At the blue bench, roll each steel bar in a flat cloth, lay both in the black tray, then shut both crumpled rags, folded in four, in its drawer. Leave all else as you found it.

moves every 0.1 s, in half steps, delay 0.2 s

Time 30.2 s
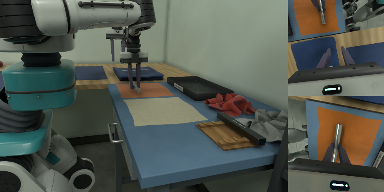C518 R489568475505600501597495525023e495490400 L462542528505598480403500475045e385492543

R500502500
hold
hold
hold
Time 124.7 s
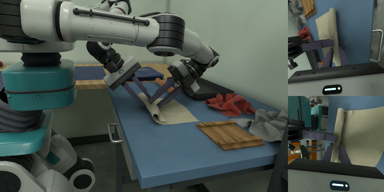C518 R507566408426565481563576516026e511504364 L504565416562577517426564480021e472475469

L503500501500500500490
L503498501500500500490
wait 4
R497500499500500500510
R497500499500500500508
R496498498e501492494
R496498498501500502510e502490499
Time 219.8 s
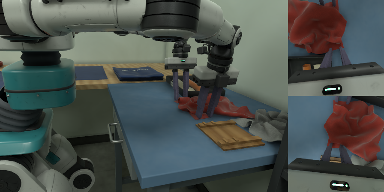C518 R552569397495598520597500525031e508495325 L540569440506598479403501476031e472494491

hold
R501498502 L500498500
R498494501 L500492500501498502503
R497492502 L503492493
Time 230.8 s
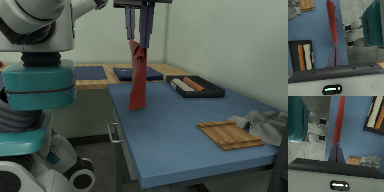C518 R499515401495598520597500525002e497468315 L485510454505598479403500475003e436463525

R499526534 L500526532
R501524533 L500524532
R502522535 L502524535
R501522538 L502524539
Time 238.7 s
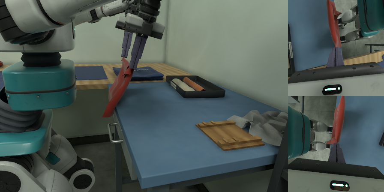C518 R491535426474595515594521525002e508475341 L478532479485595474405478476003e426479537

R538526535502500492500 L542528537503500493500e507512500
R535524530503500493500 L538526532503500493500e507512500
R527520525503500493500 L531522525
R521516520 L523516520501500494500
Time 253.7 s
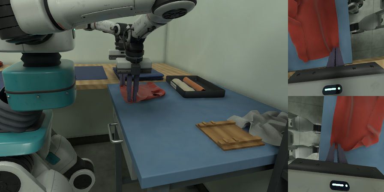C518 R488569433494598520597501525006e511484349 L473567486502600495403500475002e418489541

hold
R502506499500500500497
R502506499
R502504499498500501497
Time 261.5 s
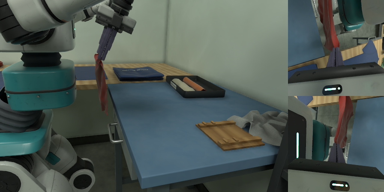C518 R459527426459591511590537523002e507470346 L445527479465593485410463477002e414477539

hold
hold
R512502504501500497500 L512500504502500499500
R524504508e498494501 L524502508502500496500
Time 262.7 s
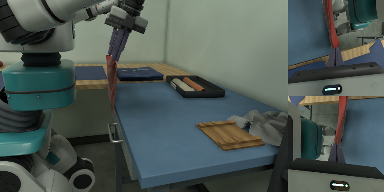C518 R474528430466593513592530524002e508471347 L460529483473595487408470476002e421476538

R544508511502500492500 L544508511502500492500
R544510511502500492500 L544510511502500492500e513496494
R545512513502500492500 L545512513502500492500e514494493
R548514514502500492500 L548514514503500491500
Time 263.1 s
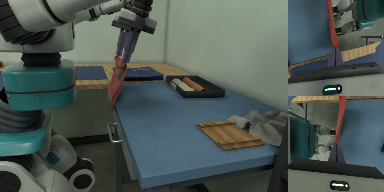C518 R485530433472595514594524525002e508471349 L471531486478597488406476476002e425476536

R549516515503500493500 L549516515503500491500
R549518515503500491500 L551516514503500491500
R548516514503502491500 L547516512502500492500
R545516513502502492500 L544516511502500492500
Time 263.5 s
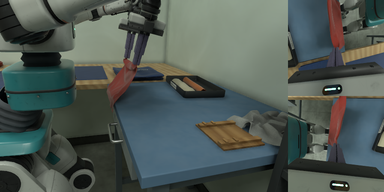C518 R494533436477596515595519525002e509473351 L481533489483598490405481476002e429477535

R541516511503500493500 L541516511502500492500
R536514510503500493500 L537514511503500493500
R529510507501500494500 L529510507503500493500
R521508505501500494500e499494506 L521508505501500494500
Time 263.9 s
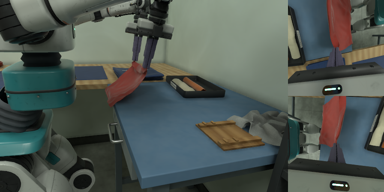C518 R503537438482597517596513525002e509475352 L490537492488599491404486476002e433478533

R512504504 L512506504
hold
L500500500
hold
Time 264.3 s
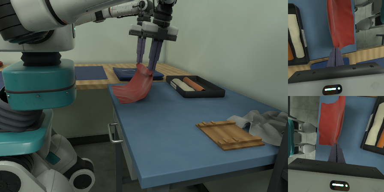C518 R507538440485597518596511525002e509475353 L494539493491599492404489476002e434478533

hold
hold
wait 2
R496508498499500503500 L496508498499500503500
R492516498499500506500 L491516497499500506500
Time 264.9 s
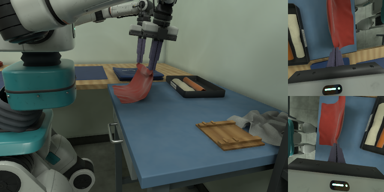C518 R507538439485597518596511525002e509475353 L494539493491599492404489476002e433478533

R489524498498500508500 L486522497498500508500
R488526496497500509500 L483524497497500509500
R485528496497500509500 L481528493497500509500
R482528495497500509500 L480530492498500511500
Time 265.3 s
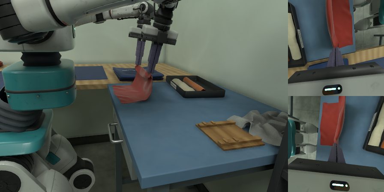C518 R505542439479596516595516525002e510478353 L491543492486599490404484476002e434480533

R478528493498500511500 L476528492498500511500
R476530492498500511500 L471530493498500511500
R473532492496500512500 L467530491496500512500e495506503
R470532491496500512500 L464532490496500512500e495506503
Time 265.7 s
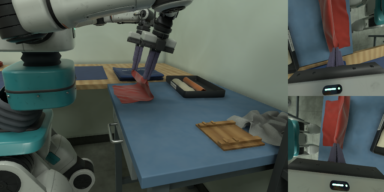C518 R500549437472595514594524524002e511482353 L486549490478597489406476476002e435483533

R470530491497500514500 L466530492496500512500e498514504
R471528493498500511500 L467528491498500511500
R474528493497500509500 L470526491497500509500
R476526492498500508500 L471526493498500508500
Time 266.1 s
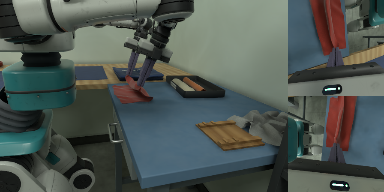C518 R494555436463592512591533524002e512487353 L478556488469594486409467477002e434486534

R476524492498500508500 L474526493498500508500
R478524493497500507500 L476524492497500507500
R481522496499500506500 L477522494497500507500
R481520496499500506500 L481520496499500506500
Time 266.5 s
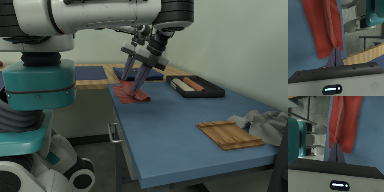C518 R489561434458590510589539523002e512491353 L472561487464592485411461477002e433489535

R485516496499500506500 L483516497
R489514495 L486512497499500503500
R493508497 L493506497
L499502498
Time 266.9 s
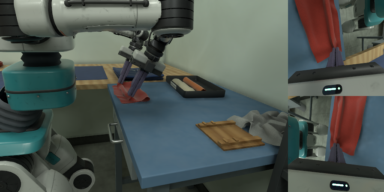C518 R485565433455589510588542523002e512494353 L469565486461591484412458478002e432490536

hold
hold
R497492499498500508500 L496494501498500508500
R492486498494500516500 L492488498496500515500
R488484496493500522500 L491484497495502521500
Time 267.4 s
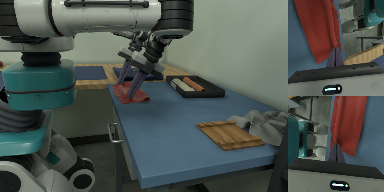C518 R485565433454588510588543523002e512494353 L468565486460590484412457478002e433491535

R486482497494500523500 L489482498494500523500
R486484497496500522500 L489484498495500521500
R489488498497500517500 L492488498497500517500
R494492499497500509500 L496492498498500511500
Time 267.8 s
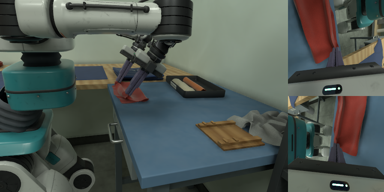C518 R483561433441581506580557521002e512498355 L466562485447582480420443480002e438492533

hold
hold
hold
hold
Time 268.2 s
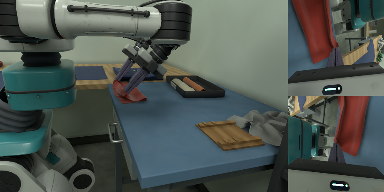C518 R482560433436577505576562520002e512498356 L465560485442578479424438481002e439492532

hold
R500506500 L498506501
R500514500 L498512501
R500518500 L500518500
R500518500 L502518499
R506518501502500499500 L506518501501500497500
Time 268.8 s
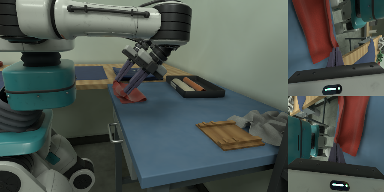C518 R482562433436577505576562520002e512500356 L465562485442579479424438481002e439493532

R511518502501500497500 L511516505
R517514503499500496500e500498507 L515514504502500496500
R517510503501500494510e501492504 L517512503501500494504e505494497
R514504503503500493505 L512504504500500493500
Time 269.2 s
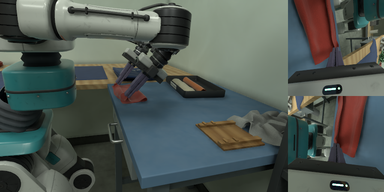C518 R483566433437578505577561520002e512501357 L467566486443579480423439480002e440495531

R507500500503500493509 L507498503502500492508
R503498501503500493500 L504498502503500493500
R504496499502500492514 L504496502502500492508
R506494501502500489500 L504494502502500489500
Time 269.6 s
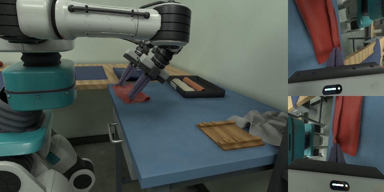C518 R485566433441581506580557521004e512499356 L469567486447582480420444480010e440493532

R506490501504500488507 L506490501504500488507
R507484500504500485500 L509482503504500485500
R512474499504500481506 L512474504505500479506
R512462499506500477500 L514464503506500477500
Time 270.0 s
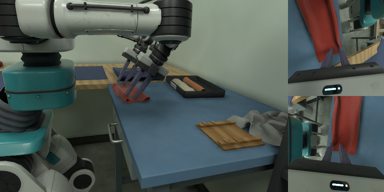C518 R487565433448585508584549522025e512495354 L470565487454587483416451479025e436491534

R512454499507500474505 L515456504507500474505
R513458498506500477500 L517458503506500477500
R510468501505500482500 L511468502505500482500
R507482500503500491500 L506482501
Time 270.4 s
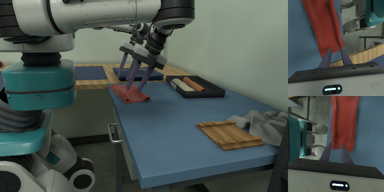C518 R489556433465593512592532524036e511486350 L473557487471595487408468477036e429486536

hold
R500500500 L501500502500500500500
hold
R497502499 L499502498
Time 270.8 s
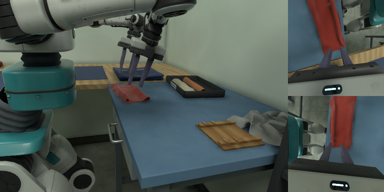C518 R491553433470595514594526524036e511483349 L475553488476596488406474476036e428485537

R490508499497500492500 L486508490501500494500
R482516498495498486500 L473516485502500489500
R476522497494496480500 L463520481503500483500
R476526497493498478500 L461524478504500481500
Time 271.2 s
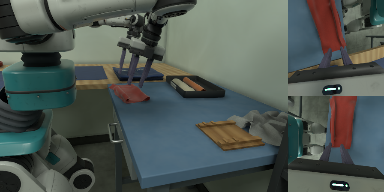C518 R489554433474596513594523524036e511482350 L473555486479597489406477476036e425485538

R477528498494500480500 L465528480505500482500
R483526500495500482500e494478531 L473528485504500485500e471504507
R490526499495498486500 L482526488502500489500
R494526499498498489500 L490526492502500492500
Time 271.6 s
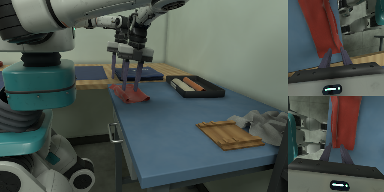C518 R484560433488599508596510525036e510478357 L465560482492599493403491476036e417487541

R497528499500500493500 L495528496501500494500
R500528500498500494500 L496528498501500494500
R498522501498500494500 L496522498501500494500
R498516501499500496500 L499516498499500496500
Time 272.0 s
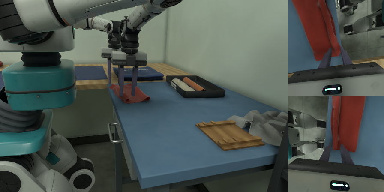C518 R483566432496600506597503525036e509478361 L463566481499600494403497475036e415489542

R500510500 L499508498
hold
L500500500
hold
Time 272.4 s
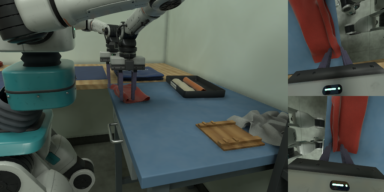C518 R483569433498600505597500525036e509478362 L462569481501600494403500475036e415490542

R500500500500500500494 L500500500500500500493
hold
hold
hold
hold
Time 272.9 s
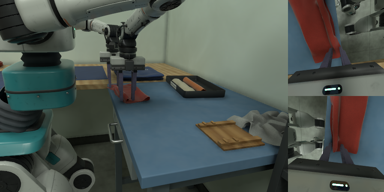C518 R483569433498600505597500525031e509478362 L462569481501600494403500475029e415490542

hold
R500498500500500500492 L500500500500500500492
hold
R500500500
hold
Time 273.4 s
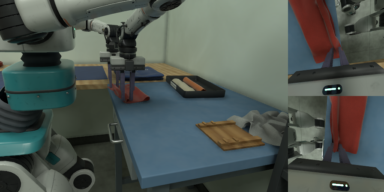C518 R483569433498600505597500525022e509478362 L462569481501600494403500475022e415490542

R500500500500500500491 L500500500500500500493
R500500500
hold
hold
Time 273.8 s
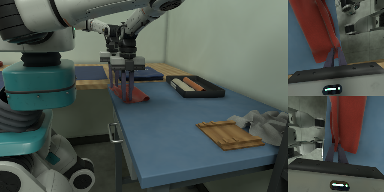C518 R483569433498600505597500525014e509478362 L462569481501600494403500475015e415490542

R500500500500500500494 L500500500500500500494
hold
R500500500500500500494 L500500500500500500495
R500500500500500500494
hold
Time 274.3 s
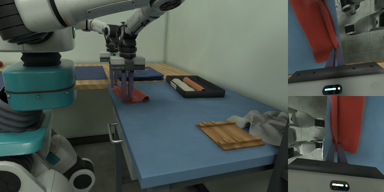C518 R483569433498600505597500525005e509478362 L462569481501600494403500475003e415490542

hold
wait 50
R506490501 L507490503
R509478503 L513480505
R515470504 L519472507
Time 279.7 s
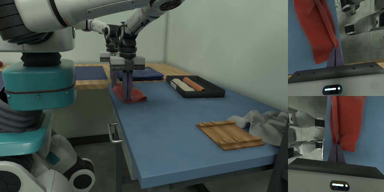C518 R483568433498600505597500526003e509478362 L463568481501600494403500475002e415490542

R518470505 L521468505
R521468505 L526468507
R523468506 L527468508
R526468507 L530468509
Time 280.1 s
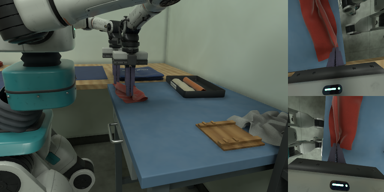C518 R486562434498600505597500526003e509476360 L467562482501600494403500475002e416488541

R527470508 L534470508
R532472508 L536474510502500499500e517482493
R534476508 L536476510e520484491
R536480510 L538480510e520488491
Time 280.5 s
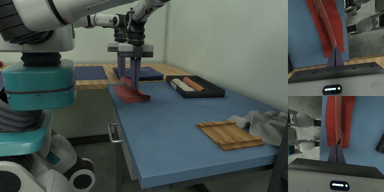C518 R492555435498600505597500526003e508474359 L474556484501600494403500475002e420485540

R538484510 L541484511e524490489
R541486511 L545486513
R541488511 L544488511
R534492511 L537490509
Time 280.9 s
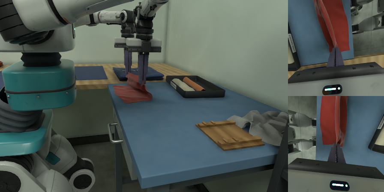C518 R500551437498600505597501525003e508474360 L482552486501600495403500475002e425482538

R526494507 L529494507
R515496504 L515496504
hold
L500500500
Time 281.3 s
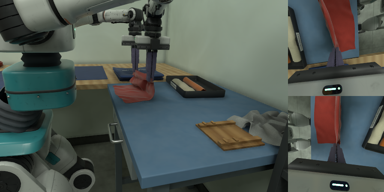C518 R507549439498600505597501526003e508474361 L490550488501600494403500475002e428482536

hold
hold
R503498501 L506496501
R508496502 L512490504
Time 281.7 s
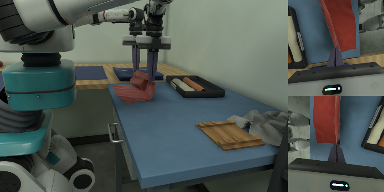C518 R507549439498600505597500526003e508474361 L490550488502600495403500475002e428482536

R512494504 L515484504
R512494504 L518484505
R511494502 L517486503
R508494502 L512490504
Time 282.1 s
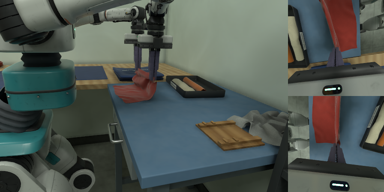C518 R509548440498600505597500525003e508474361 L493547489502600495403500475002e430481535

L507494503
hold
hold
hold
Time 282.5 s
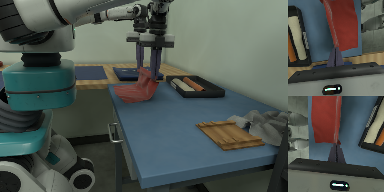C518 R510547440498600505597500525003e508474362 L495545489502600495403500475002e431480535

R494506499e498494501 L493506497
R489512498 L488512496
R485514496 L483518497
R482516495 L481522496
R481520493 L479524495
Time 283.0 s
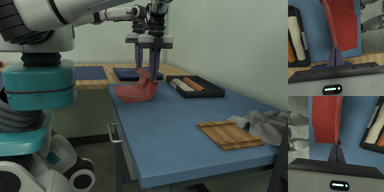C518 R508549439498600505597500526003e508474361 L492548489502600495403500476002e430481535

R479520495 L478522493
R479520495499500503500 L477522494499500503500
R477520494498500504500 L475524495499500506500
R476522492497500507500 L474526493497500507500
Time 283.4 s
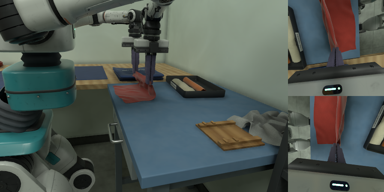C518 R504554438498600505597501525003e509475361 L488553487501600495403500475002e427483537

R476522492498500508500 L474526493497500509500
R477522494498500508500 L474524493497500509500
R477522494498500508500 L476522492498500508500e500500500
R475520495498500508500 L474520493498500508500
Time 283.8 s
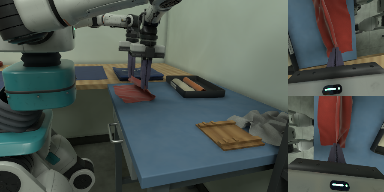C518 R499558437493600503597506525003e509478361 L482558486495600493403493475002e427486538

R477518494497500507500 L476518492
R477518494499500506500 L477518494499500506500
R479516495499500506500 L478514496499500506500
R484514494 L481510496499500506500
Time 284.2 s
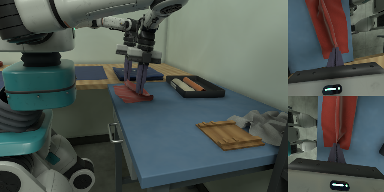C518 R494563436488599502596511525003e510481361 L477562485491599492404489476002e426487538

R486510497499500503500 L485510496498500504500
R492506498499500503500
hold
hold
